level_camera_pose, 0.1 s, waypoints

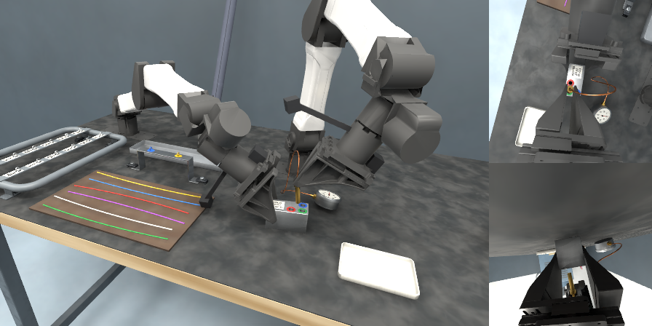R 68 355 513, 81 56 -14, 18 -1 98, 40. L 110 266 491, -44 90 7, 23 3 97, 11. Camera 380, 2 43 90, 100 -4 0
R517589378581556486518499598040 L528566373456590507523503597011

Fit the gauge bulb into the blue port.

R517589378582556486517499598035 L528567373457590507523503597007
